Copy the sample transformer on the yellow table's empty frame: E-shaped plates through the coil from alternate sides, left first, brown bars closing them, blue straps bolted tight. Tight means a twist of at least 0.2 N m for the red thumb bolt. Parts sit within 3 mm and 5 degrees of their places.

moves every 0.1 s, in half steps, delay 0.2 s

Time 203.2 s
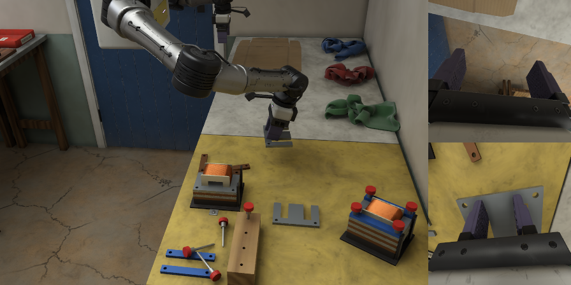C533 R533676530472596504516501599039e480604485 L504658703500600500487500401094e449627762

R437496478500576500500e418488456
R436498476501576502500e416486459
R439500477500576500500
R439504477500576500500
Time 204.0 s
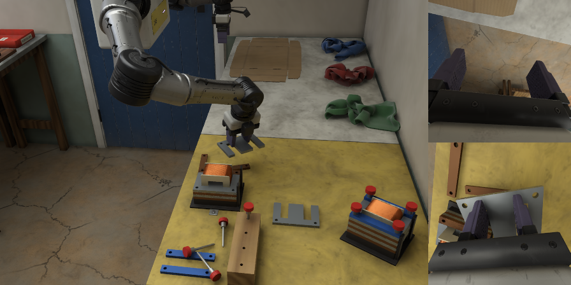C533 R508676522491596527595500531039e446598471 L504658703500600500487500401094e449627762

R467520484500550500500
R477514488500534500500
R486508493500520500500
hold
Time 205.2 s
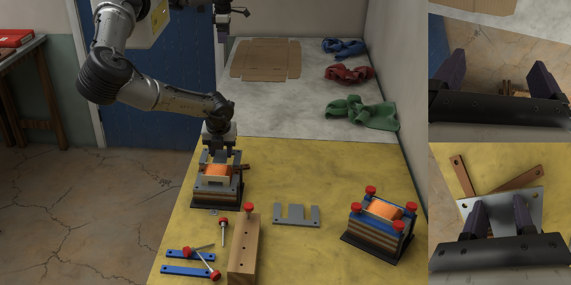C533 R498682517505596528599500484039e435596469 L504658703500600500487500401094e449627762

R502500475
R500498476
R501498478
R499498478
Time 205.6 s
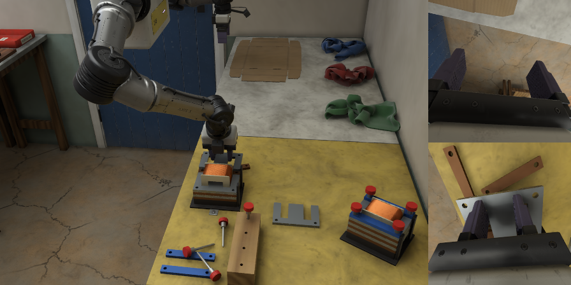C533 R498683512505596529599500484039e434595469 L504658703500600500487500401094e449627762

R497498479
R498498477
R498500477
R498500477
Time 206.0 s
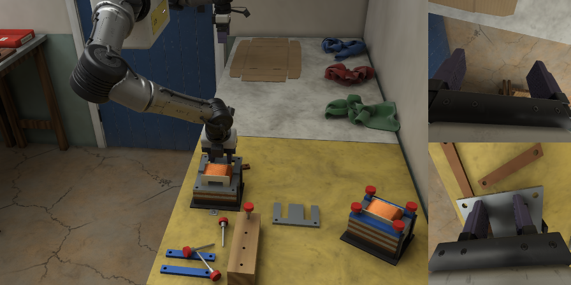C533 R498683508505596529599500484039e432594469 L504658703500600500487500401094e449627762

R497500479
R498500481
R498500486
hold
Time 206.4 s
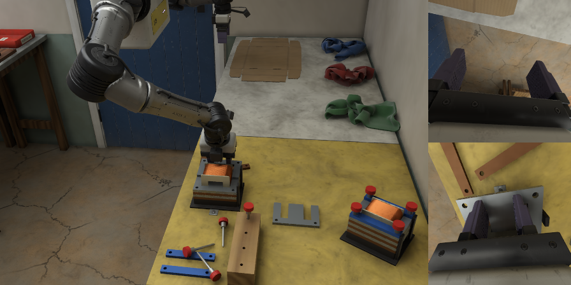C533 R497684504505596529599500484039e431594469 L504658703500600500487500401094e449627762

R501500497
R502502499500500500511
hold
hold
R500502500
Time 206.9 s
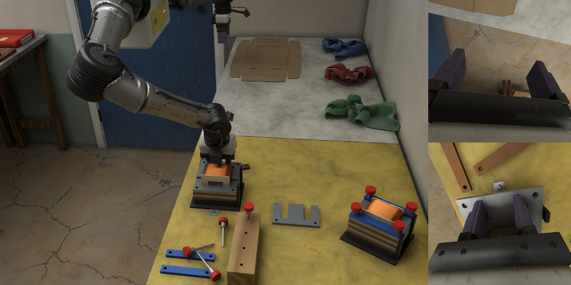C533 R497684503505596528599500484039e431593469 L504658703500600500487500401094e449627762

hold
hold
R498494501
R499488503
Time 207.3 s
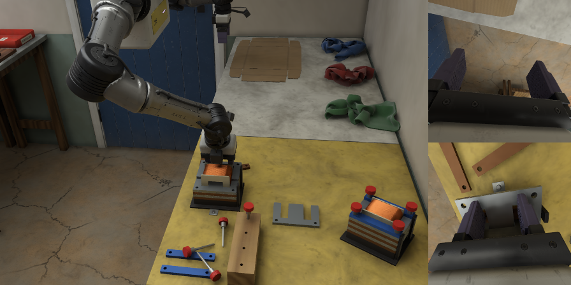C533 R497684503505596528599500484050e431594469 L504658703500600500487500401094e449627762

R500486511494500501500
R503490521486500502500
R507496534476500504500
R508504542469500505500
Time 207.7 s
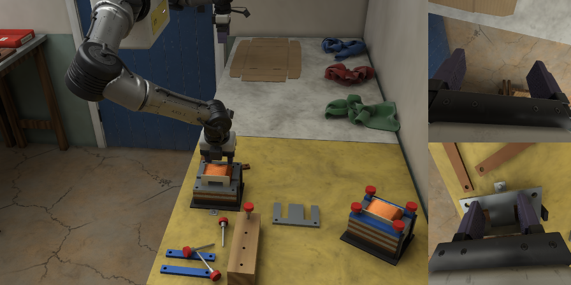C533 R497682505504597524599500484050e431593469 L504658703500600500487500401094e449627762

R508510542471500504500e549522506
R505514535475500503500e550520508
R504516523483500501500
R500518509490500502500
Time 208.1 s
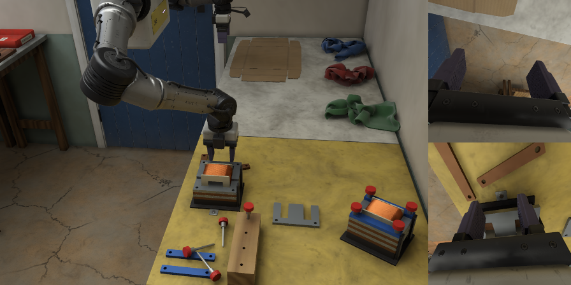C533 R499683513501600504599500483050e440597470 L504658703500600500487500401094e449627762

R497512497
R499506487
R497500479
R495500474
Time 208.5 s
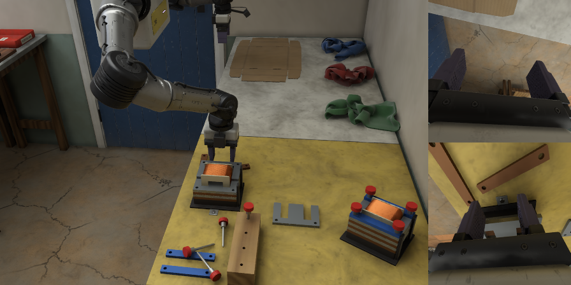C533 R499686513500600500599500483050e442599470 L504658703500600500487500401094e449627762

R496500471
R497500473
R496500477
R497500484
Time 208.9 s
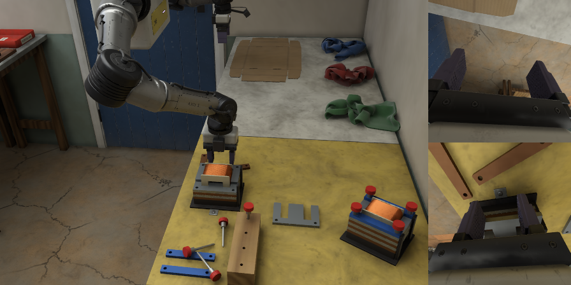C533 R498686508500600500599500483050e439597470 L504658703500600500487500401094e449627762

R498500490
R499500494
hold
hold
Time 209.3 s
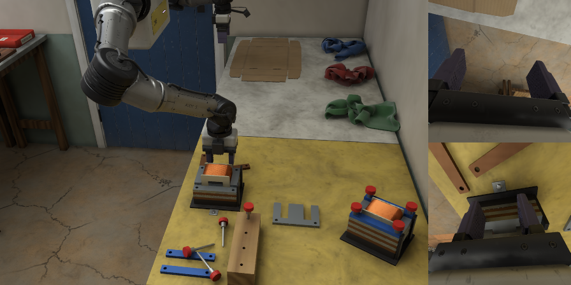C533 R497686506500600500599500484050e438597469 L504658703500600500487500401094e449627762

R499500498
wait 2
R501498502
R501492508
R500484515
R499478522500500500490
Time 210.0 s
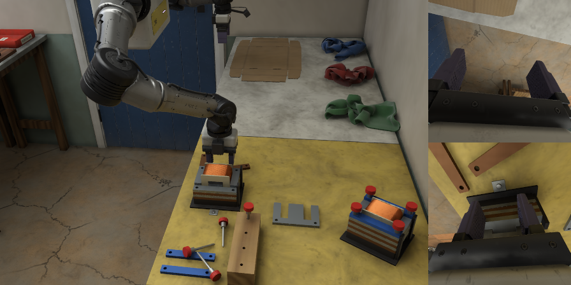C533 R497685506500600500599500483050e438597469 L504658703500600500487500401094e449627762

R494482531500498500500
R486492542
R474510560498496501500
R467522577498494501500
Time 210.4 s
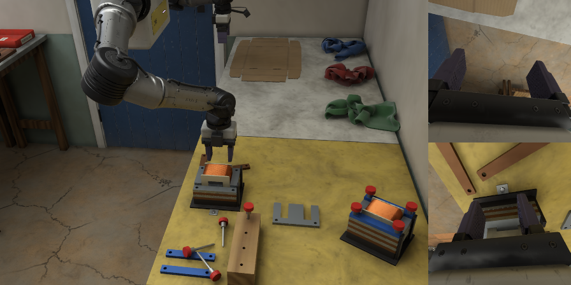C533 R496682512500600500599500484050e438597470 L504658703500600500487500401094e449627762

R463530587497494499500
R461530588497494499500
R464528580498494501500e546540519
R471522566498496501500
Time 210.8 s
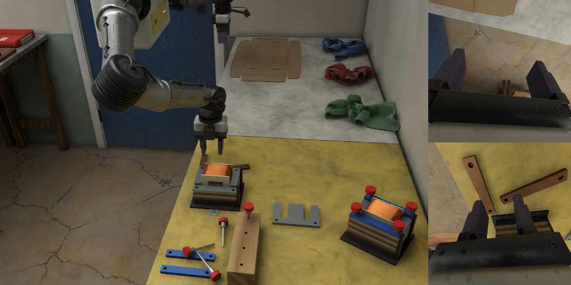C533 R489687529500600497599499488040e445604472 L504658703500600500487500401094e449627762

R481516546
R486510528498498501500
R495504513
hold
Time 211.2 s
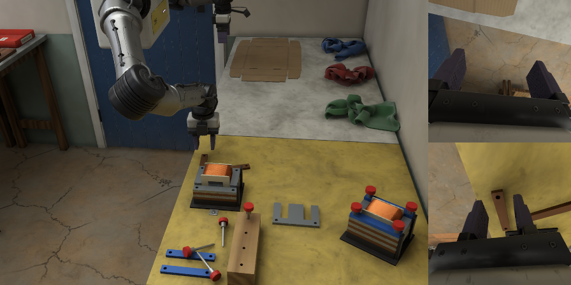C533 R484691540500600496600500490040e452610475 L504658703500600500487500401094e449627762

R500500500
hold
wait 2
R500506500
R499512498
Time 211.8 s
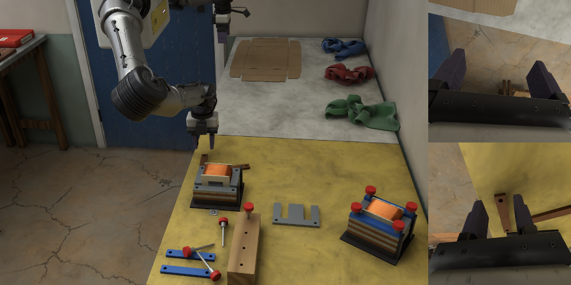C533 R484691540500600496600500491040e452611475 L504658703500600500487500401094e449627762

R500520500
R500526500
R500528500
R500524500
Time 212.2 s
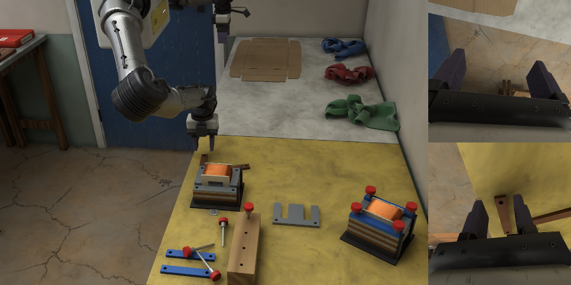C533 R484694540500600496600500491040e453612476 L504658703500600500487500401094e449627762

R500518500
R500512500
hold
hold
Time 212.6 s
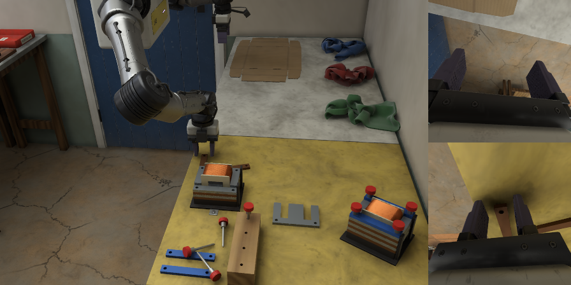C533 R484698540500600496600500491040e453614477 L504658703500600500487500401094e449627762

hold
R500500500500500500460
hold
hold
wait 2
